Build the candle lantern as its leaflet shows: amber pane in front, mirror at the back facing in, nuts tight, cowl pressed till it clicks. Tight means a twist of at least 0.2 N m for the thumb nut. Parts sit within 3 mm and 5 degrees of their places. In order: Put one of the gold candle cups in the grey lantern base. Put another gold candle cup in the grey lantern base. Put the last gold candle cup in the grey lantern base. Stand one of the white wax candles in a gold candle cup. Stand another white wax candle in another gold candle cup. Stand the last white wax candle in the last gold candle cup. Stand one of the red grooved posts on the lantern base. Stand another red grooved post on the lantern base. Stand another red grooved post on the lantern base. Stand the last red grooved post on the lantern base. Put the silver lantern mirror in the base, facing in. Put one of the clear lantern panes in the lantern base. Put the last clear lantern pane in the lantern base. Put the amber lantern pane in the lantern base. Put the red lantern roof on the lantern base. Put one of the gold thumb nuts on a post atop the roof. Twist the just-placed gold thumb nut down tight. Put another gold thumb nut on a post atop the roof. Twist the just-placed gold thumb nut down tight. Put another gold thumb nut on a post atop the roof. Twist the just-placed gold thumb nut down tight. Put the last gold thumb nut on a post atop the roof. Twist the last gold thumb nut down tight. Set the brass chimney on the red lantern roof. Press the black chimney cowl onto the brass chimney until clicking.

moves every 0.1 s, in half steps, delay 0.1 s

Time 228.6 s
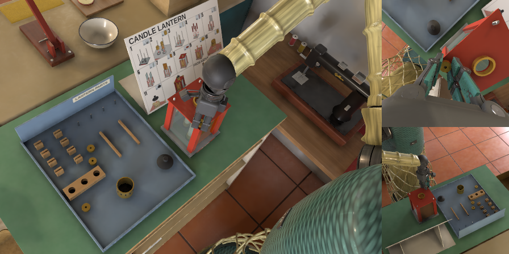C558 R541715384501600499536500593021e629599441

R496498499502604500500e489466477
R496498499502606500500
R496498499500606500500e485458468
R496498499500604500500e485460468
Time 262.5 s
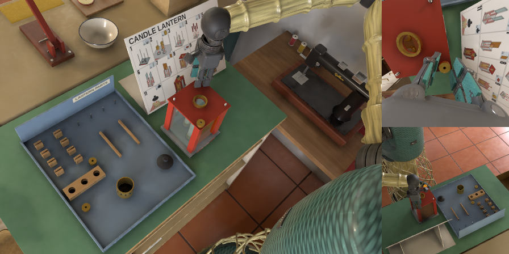C558 R541715426501600500453501588033e654631456

R499500498500400500500e501508502
R499498498500398500500
R500500498500400500500e503510503
R500500498500400500500
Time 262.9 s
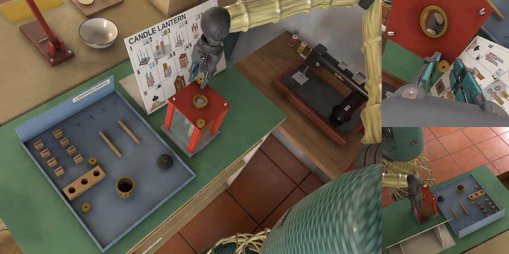C558 R541714426501600500408501539033e654632456

R500500500500400500500e503512503
R500498500500400500500
R500500498500398500500e503512503
R499500498500398502500
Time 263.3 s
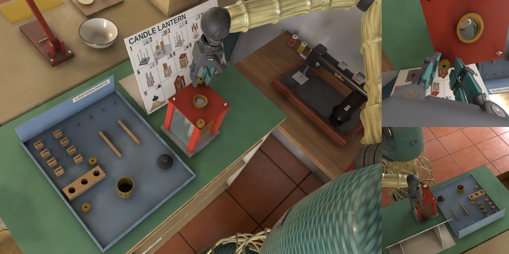C558 R541715426501600500407501464033e655635457

R498500500500400500500
R500498500500400500500e501510502
R500498498500418500500
R500500498500458500500
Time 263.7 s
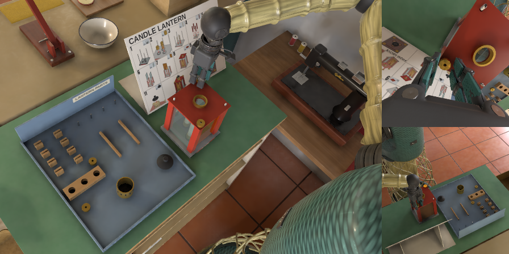C558 R541715426500600500457500410033e655636457

hold
hold
R500500500500544500486
R500500500500588500500e502494499
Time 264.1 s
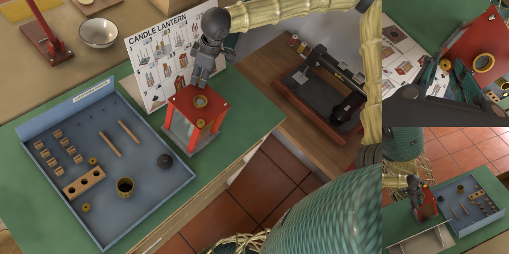C558 R541715426500600500455500411031e655636457

R500500498500600500500
R499500496500600500500e498496500
R497500495500602500500
R497500495500602500493e496494499
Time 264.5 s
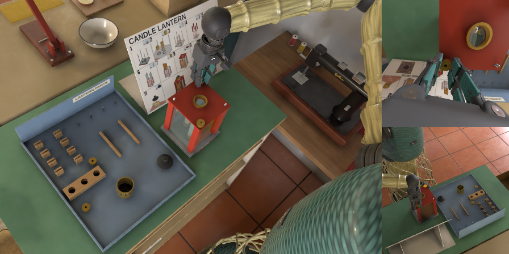C558 R541715427501600500409500459023e655635457

R495500495500602500504
R495500495500602500500e497490497
R493500494500600502500
R493498494500600502500e499492498
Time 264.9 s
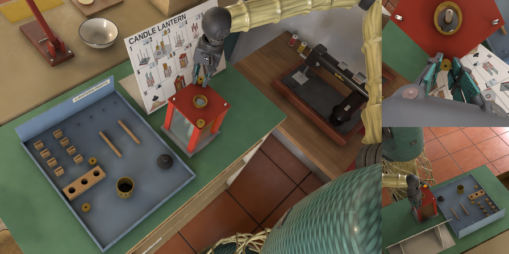C558 R542715427501600500406501535023e655633457

R493498496500602502500e498496500
R492498498500602500500e496492499
R492498498500602502500e497490497
R492498498501602502500e499490498
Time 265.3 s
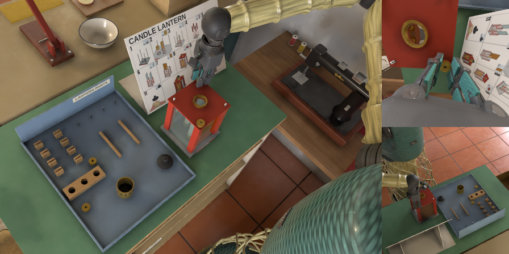C558 R542715426501600499458501591021e654632456

R492498498502600500500e496492499
R492498498500602500500
R494498499501602502500
R494498499501600502500e499492498
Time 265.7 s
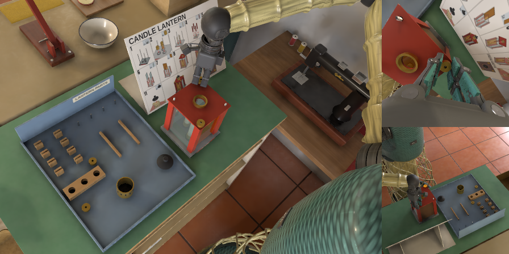C558 R542715426501600499534500594021e654629456

R494498499500600502500
R492498498500602502500e497490497
R492498498501602502500e497486495
R492498498501602502500e497486495
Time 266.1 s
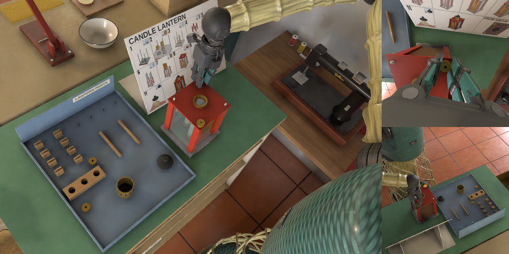C558 R542715426501600500594499535021e654626455

R492498498500602500500e497488497
R492498498500600502500e495488497
R492498498500598502511e497486495
R492498498501540502500e499494498
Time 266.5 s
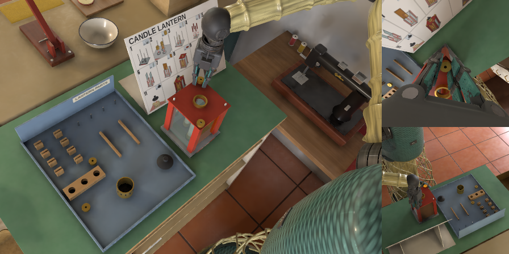C558 R542715426501600500595499468021e653624454

R492498498501456502500e501506502
R498500500500410500500e503512505
R502500500500400500500
R500500500500400500500e505512503
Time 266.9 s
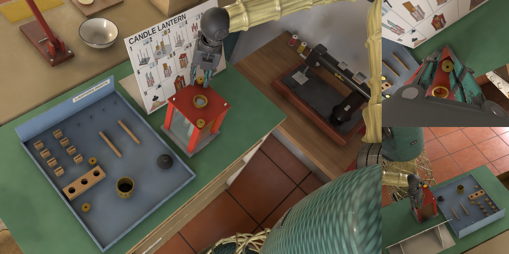C558 R541715426500600500599500511033e653625454

R499500498500400500500
R499500498500398500500e503516505
R500498498500398500500
R502500500500400500500e503512503
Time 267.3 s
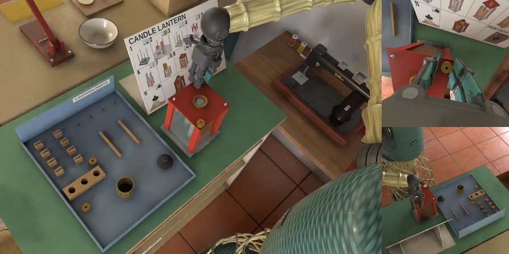C558 R541715426500600500563500577033e654628455

R500500500500400500500
R498500500500400500500e501514504
R499498498500398500500
R500500498500398500500e501510502
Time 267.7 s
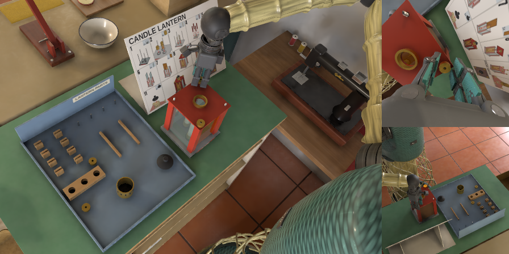C558 R541715426500600500501500600033e654630456

R500500498500400500500
R500500498500400500500e501512502
R498498500502398500500
R498500500500398500500e501514504
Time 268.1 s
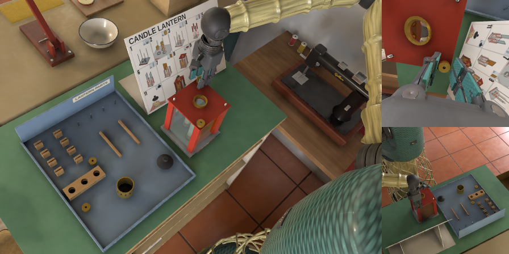C558 R541715426501600500430501572033e654632456

R499500498500400500500
R500500498500400500500
R500498498500400500500e503512503
R500498498500400500500
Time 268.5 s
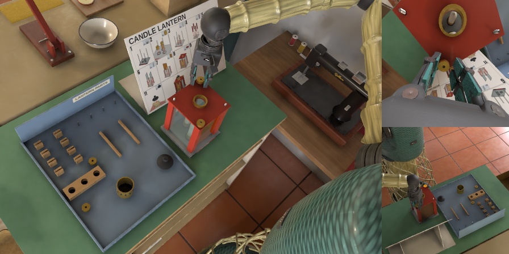C558 R541715426501600500400501502033e654633457

R500502500500398500500
R498500500500398500500e501510502
R500498500500400500500
R500498500500400500500
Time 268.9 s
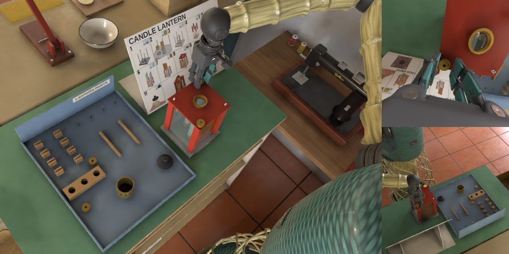C558 R541715426501600500427500431033e655636457

R500500498500418500500e501510502
R499500498500458500500
hold
hold
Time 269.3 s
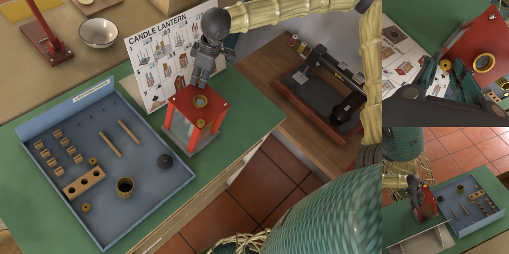C558 R541715426500600500467500406033e655637458

hold
hold
R500500498
hold
R502500499
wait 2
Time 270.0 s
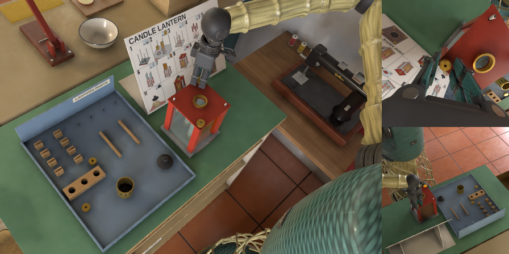C558 R541715426500600500467500406033e655637458

hold
R498500500500544500486
R498500500500586500500
R499498498500600500500e502492499
R499498496500600502500
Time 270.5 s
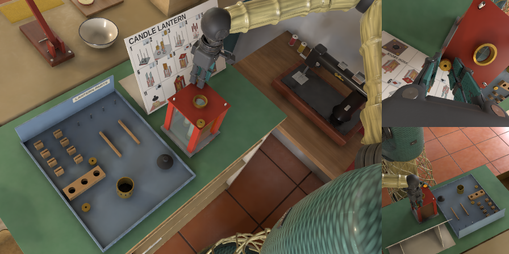C558 R541715427501600500431500428023e655636457

R497498495500600500500e500496500
R497498495500602500493
R495498495500600502500e499492498
R495498495500600502504
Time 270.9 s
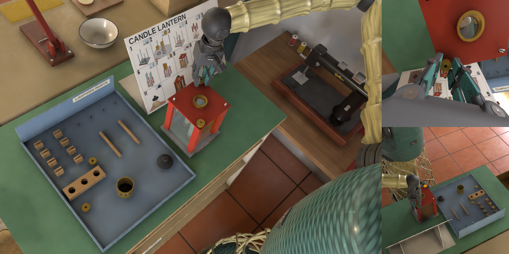C558 R542715427501600500401501487023e655635457

R495498495500602502500e499492498
R493498494500602502500
R493498494500600502500e496494499
R493498496500600502500e496496499
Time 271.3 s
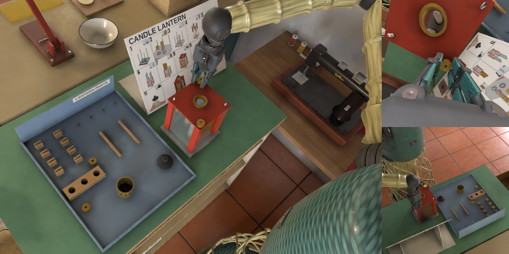C558 R542715427501600500421500561023e655632456

R493498496500600502500e497492497
R492498498500600502500e497492497
R492498498500600502500e497490497
R492498498500602502500e497490497
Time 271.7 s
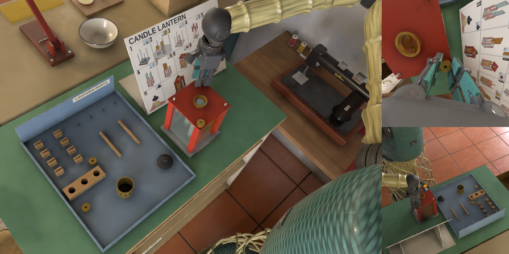C558 R542715426501600500485500599023e655631456

R494498499501602502500e499492498
R494498499501600502500
R494498499500600500500e497488497
R494498499500602500500
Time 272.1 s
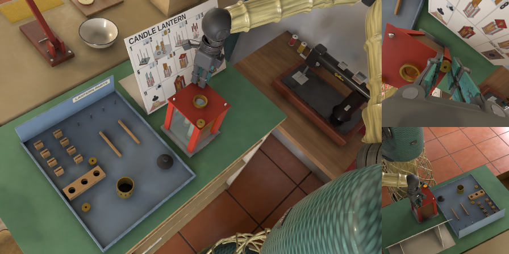C558 R542715426501600500566500575022e654628455

R494498499500602502500e499490498
R494498499501602502500
R494498499501600502500e497486495
R494498499500600500500e497492497
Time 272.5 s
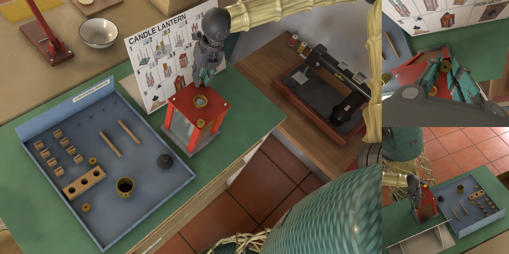C558 R542715426501600500599499516022e653625455

R494498499500598502511
R494498499500540502500
R497500497500456500500e500506502
R500500498500410500500e503518505
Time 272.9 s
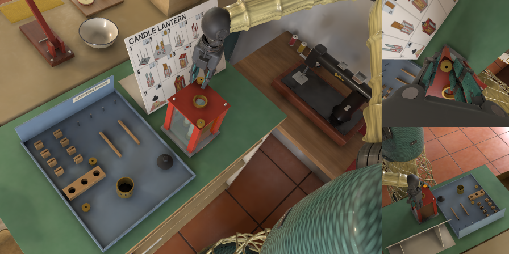C558 R541715426500600499591500459033e653623454

R500500500500398500500
R500500500500398500500e503514505
R499500498500398500500
R499500498500398500500e505514505
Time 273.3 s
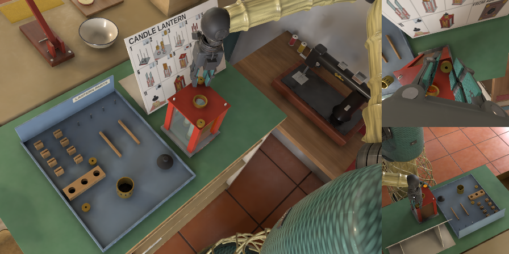C558 R541715426501600500595500531033e653626455

R500498500500398500500
R500500500500398500500e505516505
R498498500500398502500
R500500498500398500500
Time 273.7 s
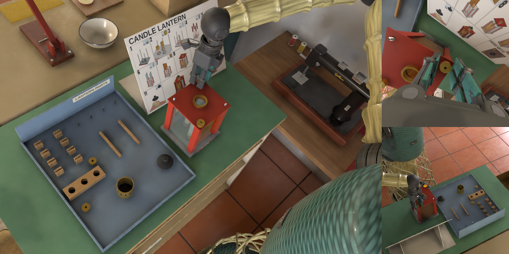C558 R541715426501600500546500589033e654629456

R500500498502398500500e501510502
R499500498500398500500
R500500498500398500500e501512502
R500498500500398500500
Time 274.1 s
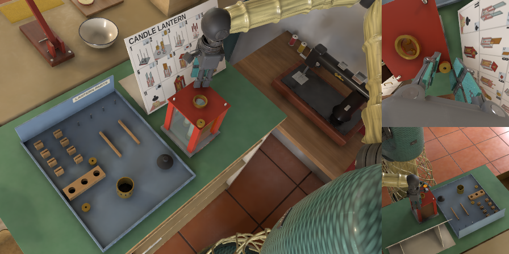C558 R541715426500600500460501592033e654632456

R500500498500398500500e501512502
R499500498500398500500
R500500500500398500500e501512502
R500498500500398500500
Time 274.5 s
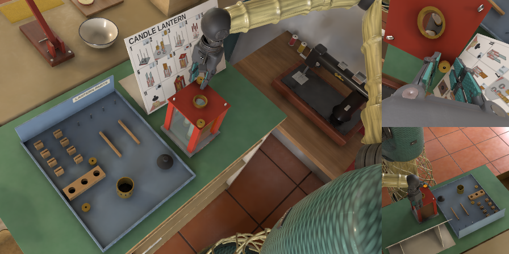C558 R541715426501600500411501545033e655633457

R500500498500400500500e503510503
R499500498500398500500
R498500500500400500500e503510503
R498498500500430502500
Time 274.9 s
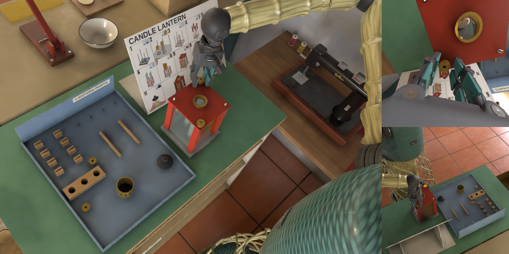C558 R541715426501600500409501460033e655636457

R500500498500472502500
R500500498500494500500
hold
R499498498500502500486
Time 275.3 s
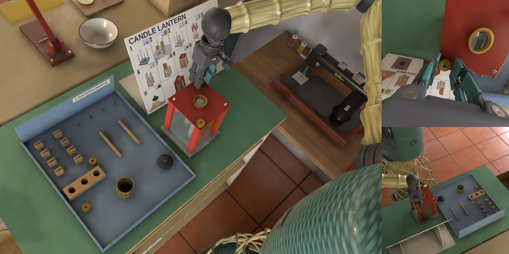C558 R541715426500600500420500440033e655636457

R500500498500528500500
R502500500500566500500
R497498497500586500500e498496500
R497498497500590500500
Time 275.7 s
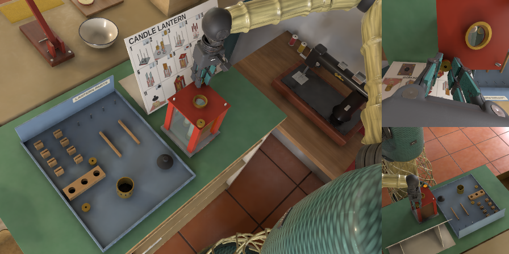C558 R542715426500600499408500461023e655635457

R497498497500592500493
R495498497500592500504e496494499
R495498497500590500500
R495498497500590500500e498496500
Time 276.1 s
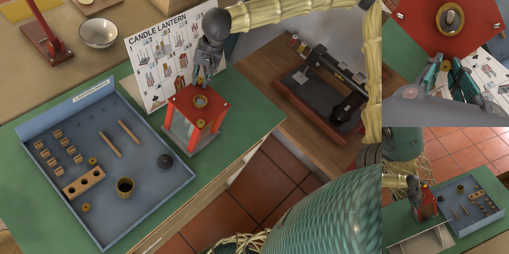C558 R542715426501600500404501529023e655634457

R495498497502582500500
R494498499501568502500
R494498499500562502504
R494498499500560502500e498500500
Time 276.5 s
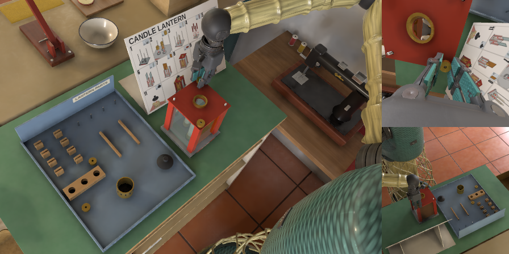C558 R542715426501600500438500579022e655632456

R494498499500558500500
R494498499500558500500
R494498499500558502500
R494498499501558502500e500496498
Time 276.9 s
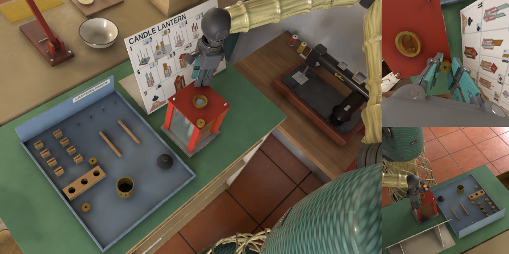C558 R542715426501600500485501599022e654630456

R494498499501548502500
R494498499500532500500
R494498499500522500500
R494498499500520502500
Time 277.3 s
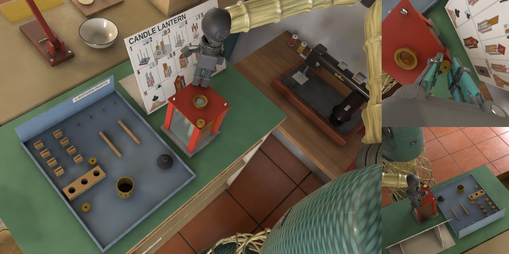C558 R542715426501600500514500599022e654630456

R494498499501520502500
R494498499501520502500
R494498499500520502500e501506502
R499500498500494500500
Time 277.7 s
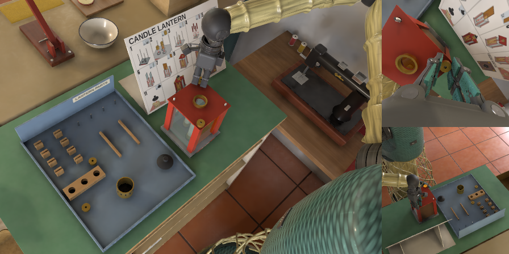C558 R542715426501600500528500596022e654629455

hold
hold
R496500499500498500500
hold
R496500499500498500490
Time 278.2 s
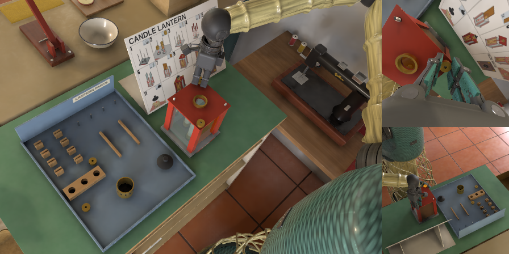C558 R542715426501600500526500597021e654630456

hold
hold
hold
R499500498500506500500
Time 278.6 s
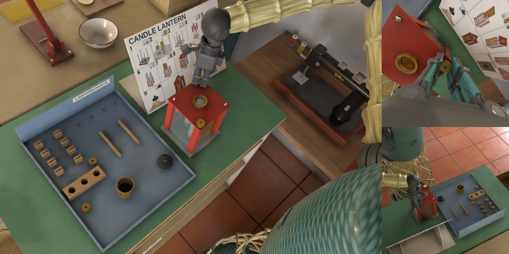C558 R542715426501600500525500597021e654630456

R499500498500516500500
R499500498500524500500
R499500498500528500500
R499500498500522500500
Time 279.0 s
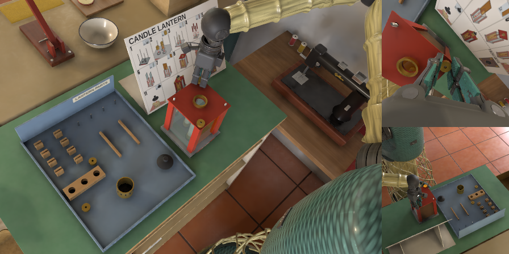C558 R542715426501600500537500593021e654629456

R499500498500512500500
hold
hold
R499500498500502500514
